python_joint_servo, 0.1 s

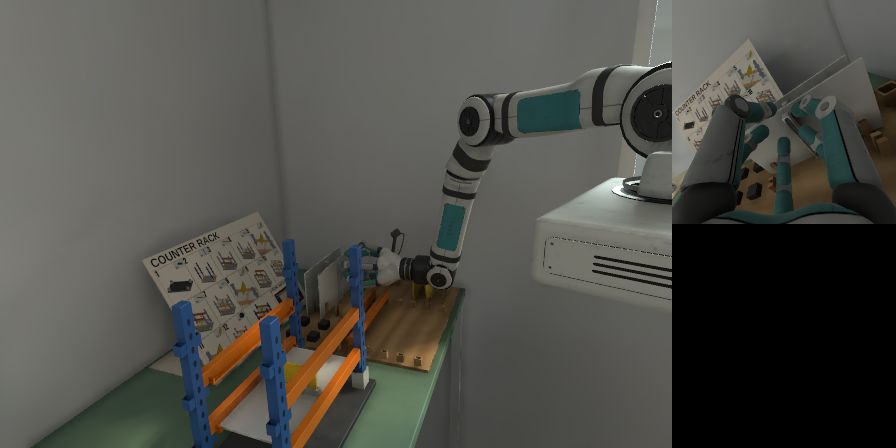R joints 22 86 78 135 78 11, 762 -102 946, 93 36 -2, -1 -1 -100, 40, tips 0 -28 147, 27 -9 147, 16 22 147, -16 23 147, -27 -9 147. Torso joints 875. Base. Camera -13 699 1368, 69 -67 -26, -71 -71 -5
arm.servo_j([0.391, 1.497, 1.362, 2.358, 1.353, 0.193])
arm.gripper.move(0.040)
arm.move_thumb(0.000, -0.028, 0.147)
arm.move_index(0.027, -0.009, 0.147)
arm.move_middle(0.016, 0.022, 0.147)
arm.move_ring(-0.016, 0.023, 0.147)
arm.move_little(-0.027, -0.009, 0.147)
torso.move(0.875)
base.move(0.000, 0.000, 0.000)

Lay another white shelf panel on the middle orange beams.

arm.servo_j([0.373, 1.536, 1.293, 2.371, 1.328, 0.211])
arm.move_thumb(0.000, -0.029, 0.146)
arm.move_index(0.027, -0.008, 0.147)
arm.move_ring(-0.017, 0.022, 0.147)
arm.move_little(-0.026, -0.009, 0.147)
